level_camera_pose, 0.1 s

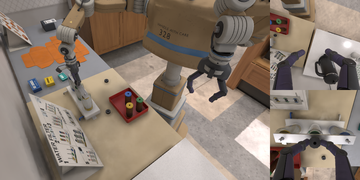R -320 706 731, 0 100 0, -59 0 81, 24, tips 0 -21 145, 0 19 146. L 248 425 394, 0 100 0, 83 0 -56, 54, tips 0 35 146, 0 -35 147. Base. Camera 888, 3 72 69, 100 -4 0
R420676433500600500441500581024t500500500i500500500 L562606349500600500583500444054t500500500i500500500 B500500500

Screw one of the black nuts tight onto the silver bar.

R420677433500600500441500581009t500516494i500479491
